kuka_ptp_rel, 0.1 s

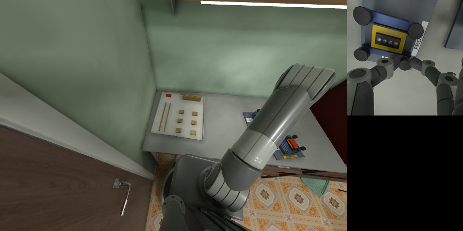R joints 22 49 -20 82 2 61 92, 582 -371 106, 0 0 -100, -91 -41 0, 15, tips 0 -21 175, 30 108 170, 0 18 176, -30 95 176. Torso joints 829. Base. Camera 8 171 834, 52 13 -85, 24 -97 0

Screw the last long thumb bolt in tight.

PTP_REL {A1 -0.03, A2 0.05, A3 -0.12, A4 -0.05, A5 0.12, A6 0.07, A7 0.46}
GRIP(0.1)
